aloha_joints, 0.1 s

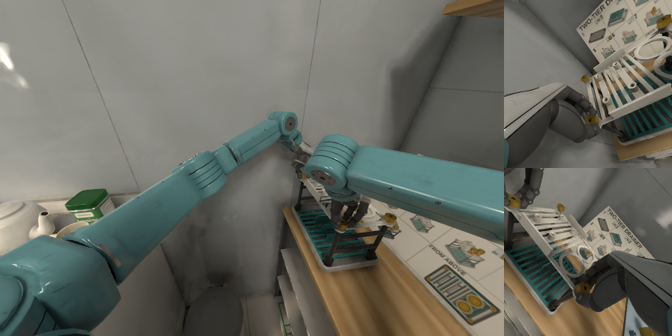R joints 114 -4 -94 77 69 -104 112, 559 28 187, 0 0 -100, 81 -58 0, 17, tips 15 30 124, 23 62 125, 6 61 125. L joints 96 20 -57 47 71 -72 -12, 730 184 186, 0 0 -100, -84 54 0, 16, tips 15 -30 124, 24 -61 126, 6 -62 126. Torso joints 209. Base. Head 34 29. Camera 187 50 508, 73 48 -49, 55 -83 0
[1.677, 0.358, -0.990, 0.826, 1.235, -1.249, -0.210, 0.17, 0.015, -0.030, 0.124, 0.024, -0.061, 0.126, 0.006, -0.062, 0.126, 1.994, -0.066, -1.638, 1.348, 1.197, -1.815, 1.962, 0.18, 0.015, 0.030, 0.124, 0.023, 0.062, 0.125, 0.006, 0.061, 0.125, 0.209, 0.000, 0.000, 0.000, 0.588, 0.511]

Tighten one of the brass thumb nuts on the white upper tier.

[1.679, 0.359, -0.992, 0.831, 1.230, -1.250, -0.196, 0.17, 0.016, -0.029, 0.124, 0.024, -0.063, 0.126, 0.007, -0.063, 0.126, 1.997, -0.061, -1.636, 1.355, 1.196, -1.810, 1.952, 0.19, 0.015, 0.029, 0.124, 0.023, 0.064, 0.125, 0.006, 0.062, 0.125, 0.209, 0.000, 0.000, 0.000, 0.588, 0.511]
